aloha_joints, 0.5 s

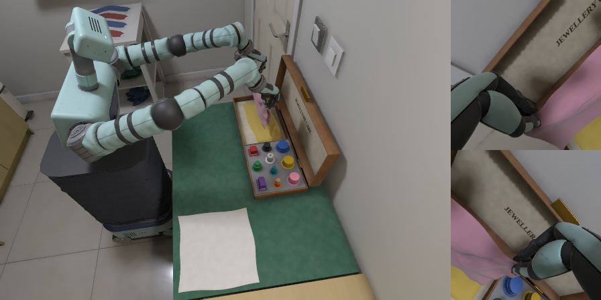R joints 126 39 -102 52 -102 69 -156, 749 -102 198, -1 0 -100, 100 0 -1, 0, tips 12 31 105, 18 41 105, 4 41 106. L joints 104 31 -46 51 82 -98 65, 750 98 196, -2 -1 -100, -100 1 2, 0, tips 12 -27 104, 17 -37 104, 4 -39 105. Torso joints 127. Base. Camera 536 -803 883, 2 60 -80, 99 -13 -7
[1.823, 0.549, -0.807, 0.883, 1.426, -1.714, 1.141, 0.00, 0.012, -0.027, 0.104, 0.017, -0.037, 0.104, 0.004, -0.039, 0.105, 2.197, 0.673, -1.787, 0.913, -1.777, 1.208, -2.731, 0.00, 0.012, 0.031, 0.105, 0.018, 0.041, 0.105, 0.004, 0.041, 0.106, 0.127, 0.000, 0.000, 0.000]

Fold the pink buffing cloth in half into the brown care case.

[1.997, 0.296, -0.756, 0.195, 1.274, -1.372, 0.704, 0.00, 0.014, -0.041, 0.100, 0.016, -0.030, 0.100, 0.004, -0.035, 0.103, 2.104, 0.463, -1.741, 0.472, -1.702, 1.213, -2.985, 0.00, 0.014, 0.047, 0.100, 0.017, 0.032, 0.101, 0.004, 0.036, 0.104, 0.127, 0.000, 0.000, 0.000]
